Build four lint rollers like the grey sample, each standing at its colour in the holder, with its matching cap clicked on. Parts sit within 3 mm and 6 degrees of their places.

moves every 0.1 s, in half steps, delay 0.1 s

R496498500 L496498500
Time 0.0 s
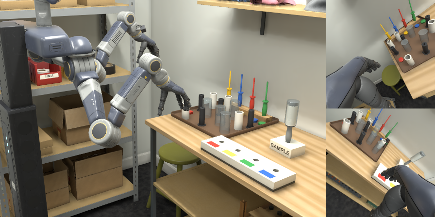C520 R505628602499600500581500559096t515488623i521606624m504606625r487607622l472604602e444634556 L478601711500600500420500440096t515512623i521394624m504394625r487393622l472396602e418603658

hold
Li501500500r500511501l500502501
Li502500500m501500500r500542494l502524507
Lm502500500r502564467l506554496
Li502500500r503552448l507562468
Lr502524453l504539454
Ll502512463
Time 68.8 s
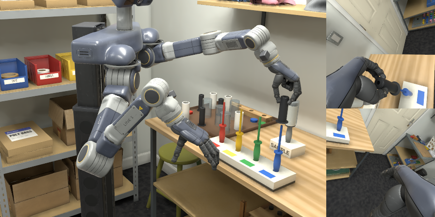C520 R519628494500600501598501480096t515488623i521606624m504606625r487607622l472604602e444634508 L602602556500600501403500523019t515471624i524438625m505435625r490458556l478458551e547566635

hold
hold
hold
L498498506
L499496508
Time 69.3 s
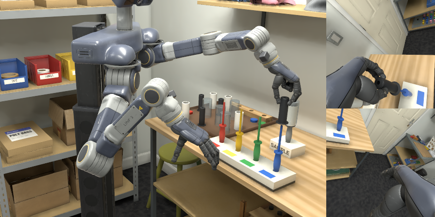C520 R519628494500600501598500480096t515488623i521606624m504606625r487607622l472604602e444634508 L602602556500600500403500523019t515471624i524438625m505435625r490458556l478458551e547566635

hold
hold
hold
L498506502
L500514500500500502500t500481494m501509497r500499500
L500518502
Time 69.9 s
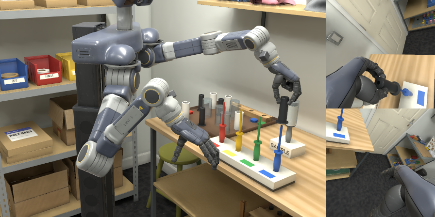C520 R519628494500600501598500480096t515488623i521606624m504606625r487607622l472604602e444634508 L602603556500600500403500523019t515471624i524438625m505435625r490458556l478458551e547566636

L498520502
L498530504
L496544504e507514508
L498564504
L498574504
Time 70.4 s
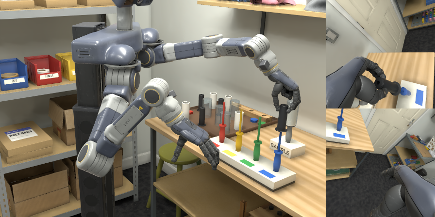C520 R519628494500600501598500480096t515488623i521606624m504606625r487607622l472604602e444634508 L602611556499600500403499523020t513471624i524438625m507435625r490457556l478458551e548570636

L498572502t503481494m499510496
L498562502
L496544502
L498528504
L498514504
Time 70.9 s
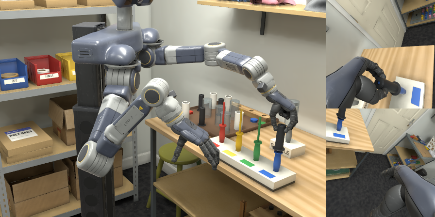C520 R519628494500600501598501480096t515488623i521606624m504606625r487607622l472604602e444634508 L602629556499600500403499523019t514471624i524438625m506435625r490457556l478458551e550578638

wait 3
L498500502t502485496i499508498m500508498
Lt501495499i499503499m500503499
Lt500501500i500499500m500499500
Lt500502500i500498500m500498500
L498498502t500503500i500497500m500496500
L498492502t500504500i500496500m500496500
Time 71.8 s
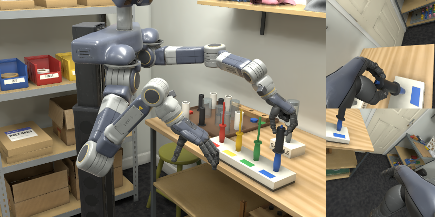C520 R519628494500600501598500480096t515488623i521606624m504606625r487607622l472604602e444634508 L602631556499600500403499523024t514474624i524436625m507433625r490457556l478458551e550580638

L498474502t500510500i500488500m500490500r500502503l500501504
L496456506t501508500m500492500r500501503l500501503e498474496
L493432515r500502507l501502506e498462506
L488418529500502500500r500500504l500501503e502458528
L476436556500514500500r500500504e515464571
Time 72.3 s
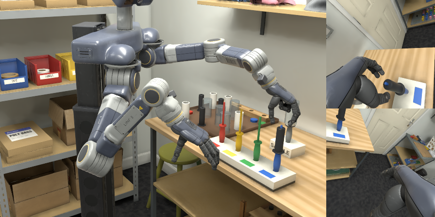C520 R519628494500600501598501480096t515488623i521606624m504606625r487607622l472604602e444634508 L601619558499600500403499523044t515483624i524424625m507423625r490459561l478460555e550574639

L468466581500528500500r500500502l500500502
L463494595500534500500
L459510601500534500500r500500502
L459520599500536502500r500500502l501500502e499516624
L459522595500536502500r500501501e489520619
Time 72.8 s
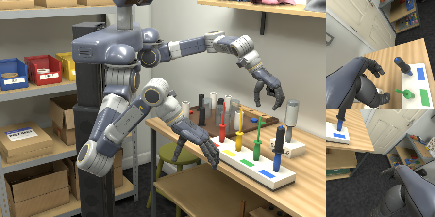C520 R519628494500600501598501480096t515488623i521606624m504606625r487607622l472604602e444634508 L592614581501600500412500548045t515483624i524424625m507423625r490459565l478460558e554570668

L458522591500536502500r500501501e480530614
L460522591500538502500e472536608
L464522589500538502500e465542601
L466524587500536502500e459542593
L466524585500536502500e454544584
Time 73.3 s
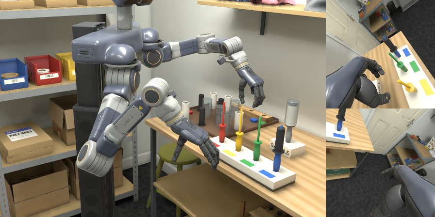C520 R519628494500600501598500480096t515488623i521606624m504606625r487607622l472604602e444634508 L582621605500600501434500576045t515483624i524424625m507423625r490460566l479461559e548578699

L464522583500538500500e449546576
L464522581500538500500e447546566
L466524581500536502500e446546556
L466524583500536502500e442546552
L466524583500536500500e443544542
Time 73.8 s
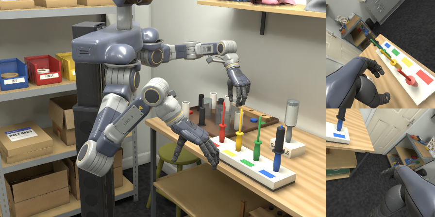C520 R519628494500600501598501480096t515488623i521606624m504606625r487607622l472604602e444634508 L573627628500600500464500593045t515483624i524424625m507423625r490460566l479461559e533590720

L466522583500536500500e444542534
L466522583500536502500e446534530
L466524585502538502500e448528526
L464526587502538500500e447526522
L462526589500536502500e447522520
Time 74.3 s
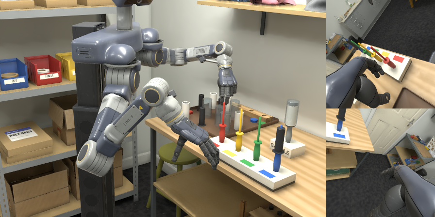C520 R519628494500600500598501480096t515488623i521606624m504606625r487607622l472604602e444634508 L563634651501600500499500600045t515483624i524424625m507423625r490460566l479461559e516601730

L462526591502536502500e451516518
L463526593502536502500e453512515
L461528595502536502500e453510513
L461528595502534502500e455506511
L462528591502530502500e455488515
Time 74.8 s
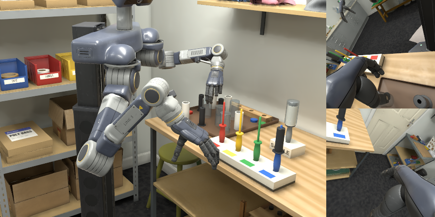C520 R519628494500600500598500480096t515488623i521606624m504606625r487607622l472604602e444634508 L553641676501600499532501595045t515483624i524424625m507423625r490460566l479461559e501607735

L469532574502524502500e465476515
L478536556502516500500e476486508
L486532531502508500500
L493526513
L498514504
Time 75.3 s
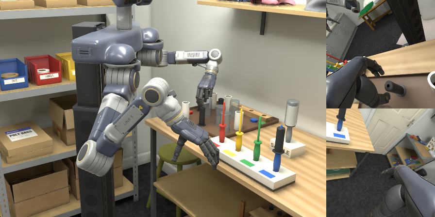C520 R519628494500600500598500480096t515488623i521606624m504606625r487607622l472604602e444634508 L547650691500600499547500588045t515483624i524424625m507423625r490460566l479461559e492605737

L498504500
hold
hold
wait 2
L500500498
hold
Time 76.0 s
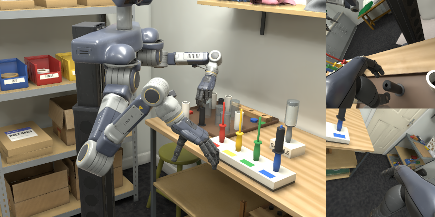C520 R519628494500600500598500480096t515488623i521606624m504606625r487607622l472604602e444634508 L547651691500600500547500588045t515483624i524424625m507423625r490460566l479461559e491606737

hold
hold
L498508502t500495500i500505500m500505500
L498518502
L498526502t500495500
